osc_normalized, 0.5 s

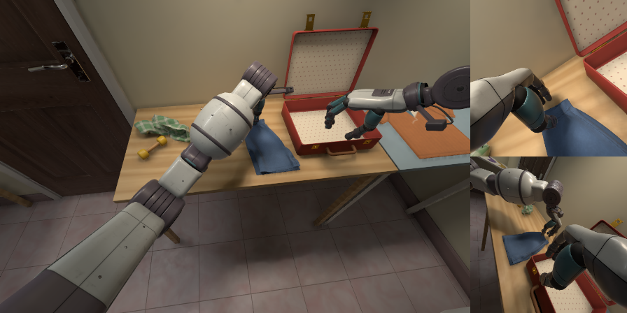R 591 -373 171, 11 13 -99, 69 70 17, 44, tips 21 26 153, 30 90 155, 6 91 154. L 801 -145 55, -5 0 -100, -100 -2 5, 40, tips 22 -28 153, 30 -88 154, 6 -88 154. Base. Head -6 54. Camera 210 -8 600, 59 -6 -81, -10 -99 0

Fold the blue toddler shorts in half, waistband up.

[0.000, 0.000, 0.000, 0.000, 0.000, 0.000, 0.25, 0.000, 0.000, 0.000, 0.000, 0.000, 0.000, 0.000, 0.000, 0.000, 0.010, 0.004, -0.139, -0.001, -0.037, -0.001, 0.33, 0.000, 0.000, 0.000, 0.000, 0.000, 0.000, 0.000, 0.000, 0.000, 0.000, 0.000, 0.000, 0.000, 0.000]
